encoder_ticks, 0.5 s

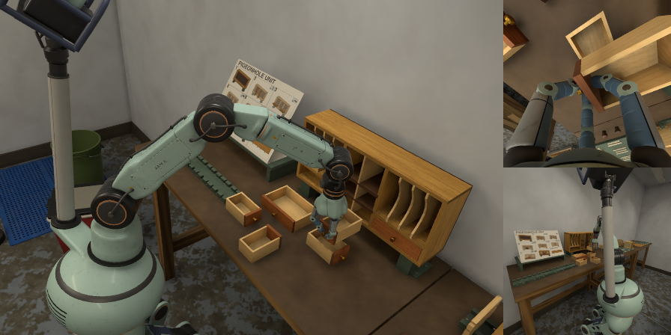R joints 49 33 75 10 63 18, 388 -436 112, 4 -1 -100, 33 -94 3, 10, tips 0 -11 146, 12 7 146, -12 7 146. Torso joints 230. Base. Camera -446 -825 943, 63 53 -57, 67 -74 6
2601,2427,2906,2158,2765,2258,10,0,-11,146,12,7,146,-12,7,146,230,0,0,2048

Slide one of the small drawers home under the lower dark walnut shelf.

2593,2443,2875,2158,2774,2273,0,1,4,138,-11,-5,130,10,-2,132,230,0,0,2048
